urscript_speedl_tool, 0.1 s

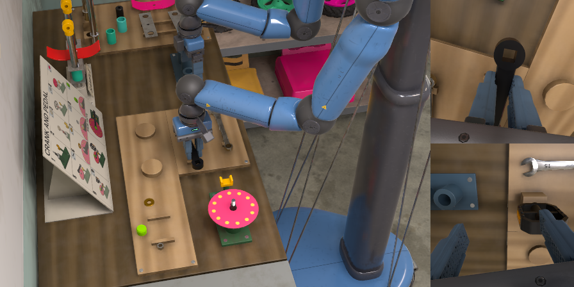R -81 1321 1634, 0 100 0, 36 0 -93, 88. L -72 1390 1356, 0 100 0, -95 0 -30, 19. Base. Camera 2295, -1 71 71, 100 1 0

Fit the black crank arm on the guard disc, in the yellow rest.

speedl(in_tool([0.000, 0.000, 0.000, 0.00, 0.00, 0.00]), a=5) # right
rq_move(16) # right
speedl(in_tool([0.180, -0.051, -0.128, -0.01, -0.02, 0.07]), a=5) # left
rq_move(233) # left
set_base([0.000, 0.000, 0.00])
